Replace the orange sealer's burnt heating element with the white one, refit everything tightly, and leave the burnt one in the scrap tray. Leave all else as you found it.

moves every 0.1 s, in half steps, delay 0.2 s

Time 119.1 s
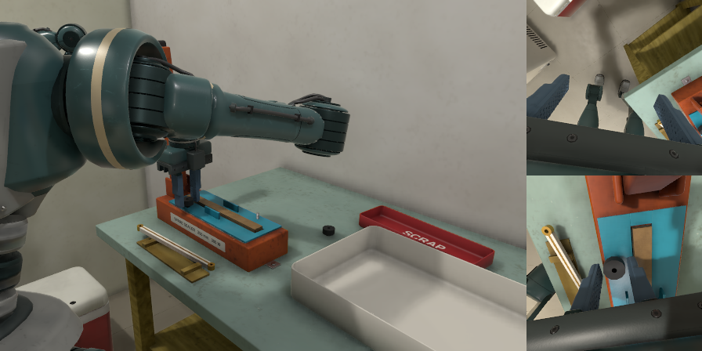C520 R457597475499600500567501574033e522546436 L391570513500600501599500488110e323530487

R500500502500594500500
R498500500500594500500e500502500
R498500500500596500500
R500498500500596500500
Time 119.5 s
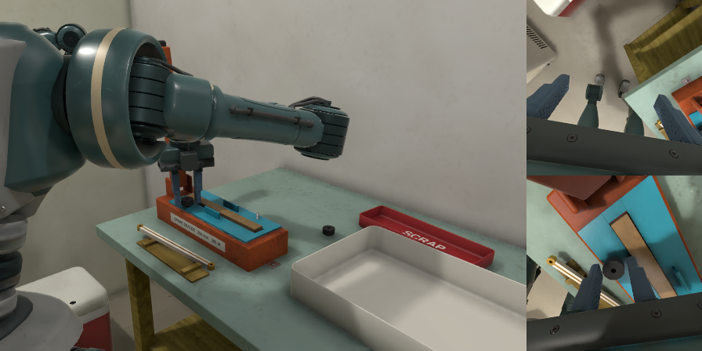C520 R457597475499600499596501527033e522548436 L391570513500600501599500488110e323530487

R500500500500596500500
R500500500500594500500
R500500500500594500500
R500500500500594500500
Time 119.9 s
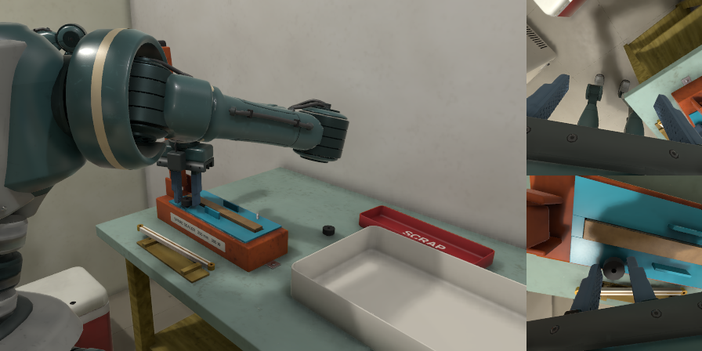C520 R457597475499600500590501456033e521549436 L391570513500600501599501488110e323530487

R500500502500596500500
R500500500498598500500
R500500500498596500500
R500500500500596500500
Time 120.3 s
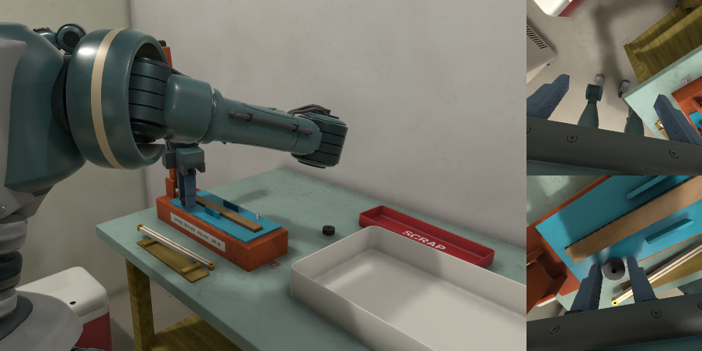C520 R457597475500600500538500407033e521551435 L391570513500600501599500488110e323530487

R500500500500594500500
R500500500500588500500
R500500500500556500500
R500500500
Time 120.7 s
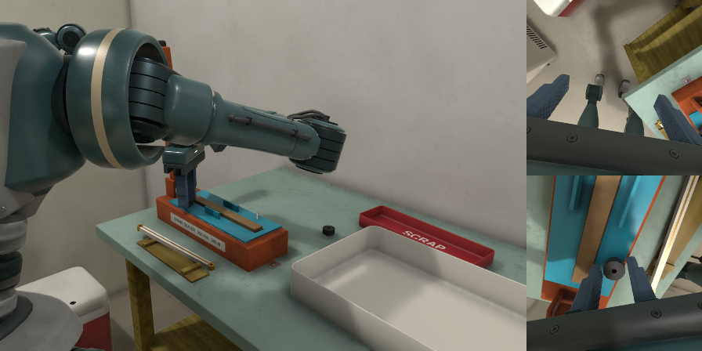C520 R457597475499600500468499405033e520553435 L391570513500600501599500488110e323530487

hold
R500500500500500500478
hold
hold
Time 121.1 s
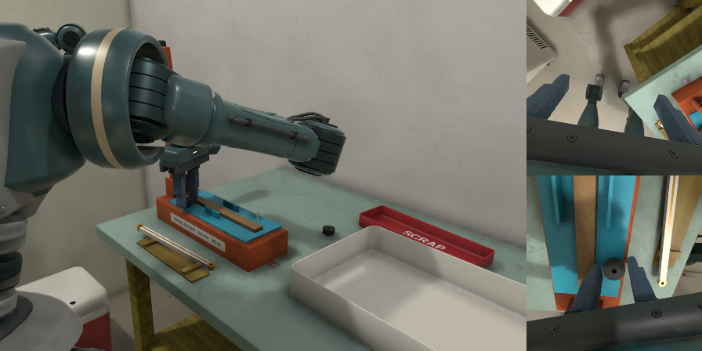C520 R457597475499600500453499412031e520554435 L391570513500600501599500488110e323530487

hold
R500500500500492500500
R500500500500458500500
R500500500500420500500e505484503
